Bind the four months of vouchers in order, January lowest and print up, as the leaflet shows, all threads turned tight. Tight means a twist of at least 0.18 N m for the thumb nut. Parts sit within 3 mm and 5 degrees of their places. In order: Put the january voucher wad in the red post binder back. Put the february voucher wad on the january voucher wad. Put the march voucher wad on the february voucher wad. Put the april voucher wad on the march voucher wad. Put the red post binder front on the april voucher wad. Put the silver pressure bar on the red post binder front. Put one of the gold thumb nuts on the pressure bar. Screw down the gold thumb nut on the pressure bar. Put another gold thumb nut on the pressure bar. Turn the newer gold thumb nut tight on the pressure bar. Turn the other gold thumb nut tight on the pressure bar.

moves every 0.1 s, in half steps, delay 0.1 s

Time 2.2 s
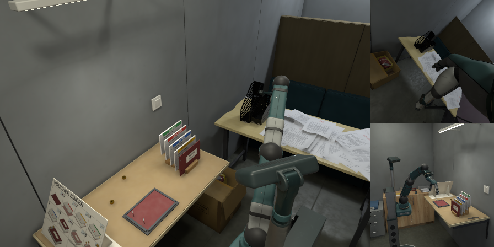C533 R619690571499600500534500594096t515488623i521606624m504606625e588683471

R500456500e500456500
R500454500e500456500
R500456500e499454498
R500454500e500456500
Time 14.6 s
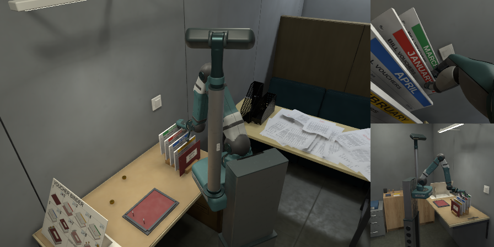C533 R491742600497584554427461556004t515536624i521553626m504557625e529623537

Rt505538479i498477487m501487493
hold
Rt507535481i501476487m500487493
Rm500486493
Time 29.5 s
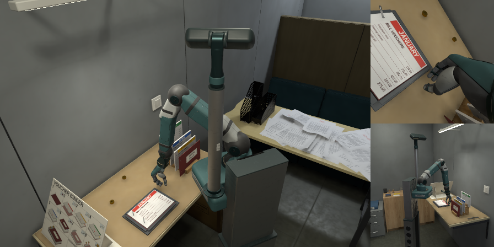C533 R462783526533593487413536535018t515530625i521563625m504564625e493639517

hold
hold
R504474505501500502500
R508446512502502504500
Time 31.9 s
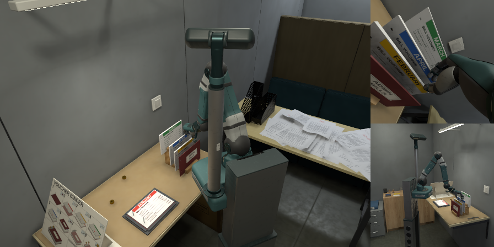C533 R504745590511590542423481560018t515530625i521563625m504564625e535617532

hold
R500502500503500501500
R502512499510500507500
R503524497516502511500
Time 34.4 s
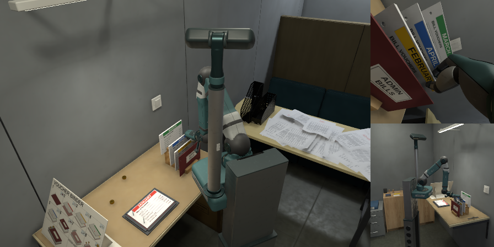C533 R505755590505584553425468558001t514539623i520554625m505557625e528630546

hold
hold
R496484502489500494500
R495466504476498486500
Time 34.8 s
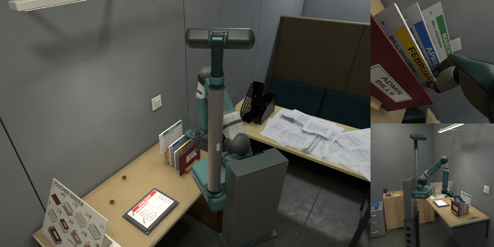C533 R505755590505585553425469558001t514539623i520554625m505557625e529628544

R495452504472498482500
R495444504472498482500
R497426503481498487500
R496408502490498493500
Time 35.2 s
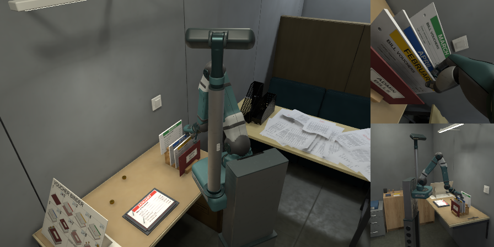C533 R505745591515592536422489561001t515539624i520554625m505555624e537614528

R495394494492500497500
R489392485489498496500
R466408463474494490500
R440432435458490484500
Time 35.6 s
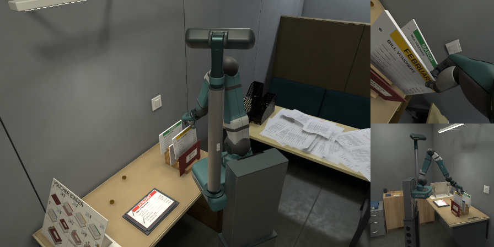C533 R503724588518594530420496560001t515539624i520554625m505555624e547606508

R422456414447486475500
R412472401445484470500m500490495
R405488396446484463500
R403496392451484459500
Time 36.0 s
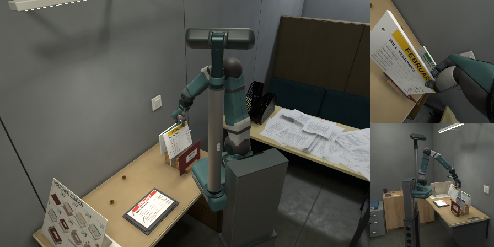C533 R489715570534594498417531547001t516539624i520554625m505554624e542606508

R401504391455484452500
R402508388459484448500
R404518389465486446500
R411532395472486442500
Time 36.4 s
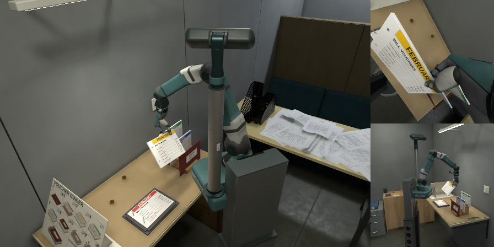C533 R470715547564573476430568522000t517538624i520554625m505553623e519616515

R423558407477486444500m499493497
R434584420483486448500
R446606434489490457500
R457620447493492464500
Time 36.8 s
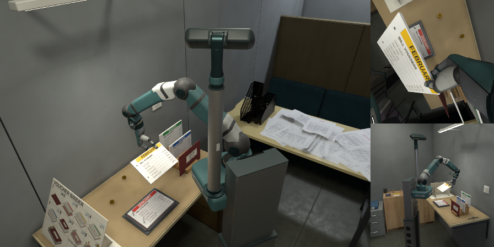C533 R454726527588540475460592504000t517538624i520555625m504552623e491640515

R463628453494492468500t502536480i499474486m501495498
R465630456498494470500
R469622459499494474500
R474606466498494477500
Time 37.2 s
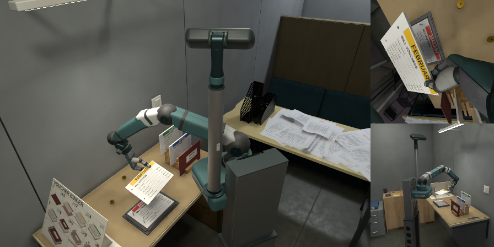C533 R445750516596518479482598500000t518538624i520555625m505552623e475673511

R482580475499496483500t500536480
R491556484500498489500
R498530495499498494500
hold
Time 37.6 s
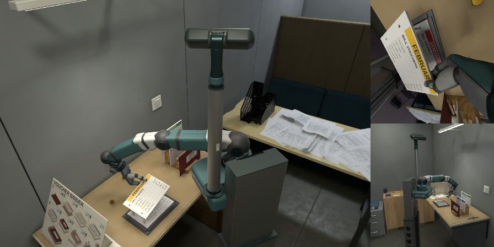C533 R441764511598507482493600500000t518538624i520555625m505552624e474699508

hold
hold
hold
Rt499536480
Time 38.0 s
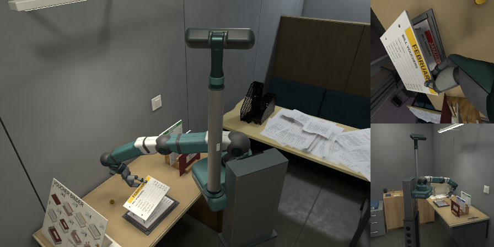C533 R441765511598506482494600499000t518538624i520555625m505552624e474700508

R504500505
R504500505498500501500
hold
hold
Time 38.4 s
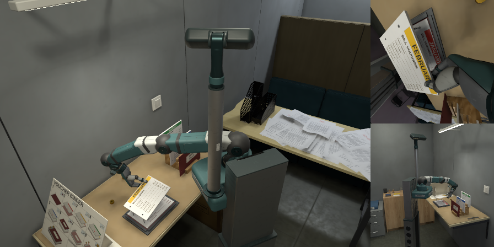C533 R441765511598506482493600499000t517538624i520555625m505552624e474698508

R505506502503504497500
R511512504506508495500
R511520506506510495500t498536480m500496498
R509522505505508496500
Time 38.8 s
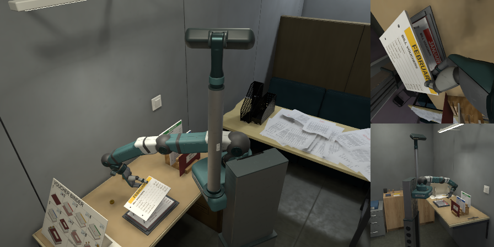C533 R443767511597505478496600503000t517538624i520555625m505552624e474700509

R506520504503506497500
R504516505502504499500
R503518507
R501518508499500503500
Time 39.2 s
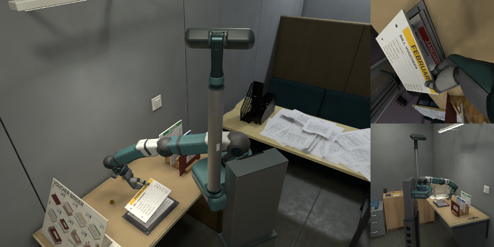C533 R444771512597504475498600506000t516539624i520555625m505553624e475705510

R505520506497500503500
R507520506
R511520504499500503500
R511520504498500505500t498535481i498474486
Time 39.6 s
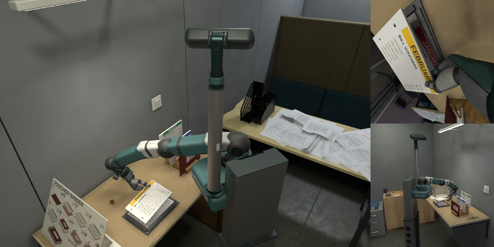C533 R444776513597505475496600505000t516539624i520555625m505554624e475706510

R504518505498500505500
R495518504500500504500
R493512503i497476487m500493497
R494504505
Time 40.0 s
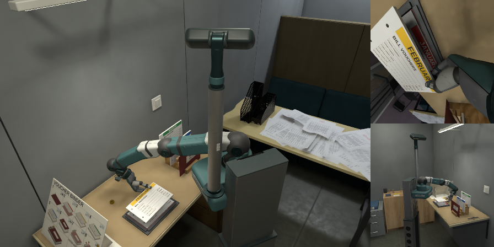C533 R444780513596508475493600505001t515539624i522554625m505555624e476709510

R501500506
R509500505
R512500501
R511500500500500500500
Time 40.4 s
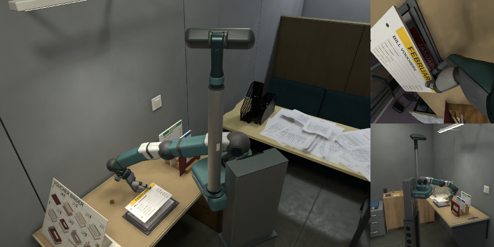C533 R445780514596508475493600505001t515539624i522554625m504555625e476707511

R505500496
R498498496
R496500500
R496500506
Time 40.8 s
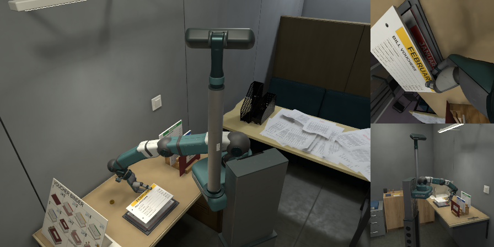C533 R445780513596508475493600506001t515539624i522554625m504555625e475706510

R501502506499502498500
R504502505501504497500
R502502504502504499500
R497500503502504499500
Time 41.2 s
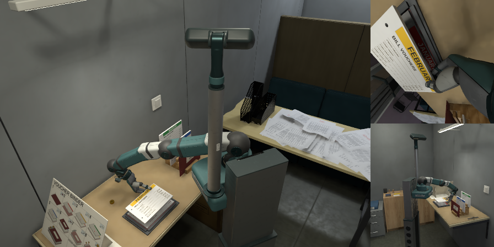C533 R445781513596508473494600507001t515539624i522554625m504555625e476709510

R501500502504504498500
R505500502504506498500
hold
hold
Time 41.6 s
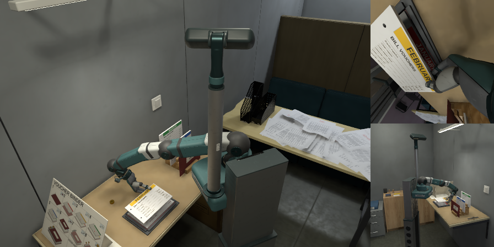C533 R445781513595508471495599510001t514539624i522554625m504555625e476708511

hold
hold
hold
R501498502t501534481m500491496
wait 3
R502490499494496501500
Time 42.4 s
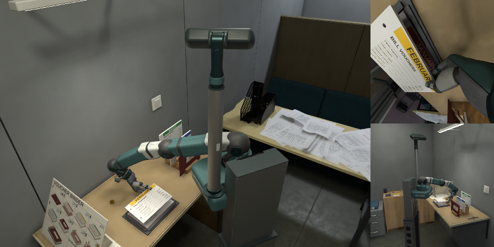C533 R445781513595508471495599510001t514539623i522554625m503555625e476708511

R502482499489492500500
R501484502489492500500
R501494502492494501500
R502506504495496504500
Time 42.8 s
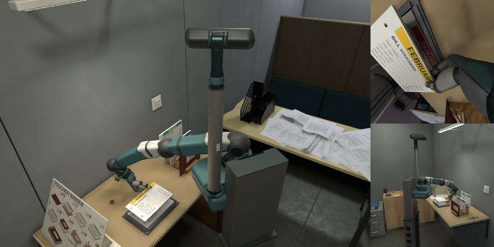C533 R445778513597507476494600504001t514539624i522554625m503555625e475706510

R502512504498498505500
R500510504
R496504506501502502500
R501500506
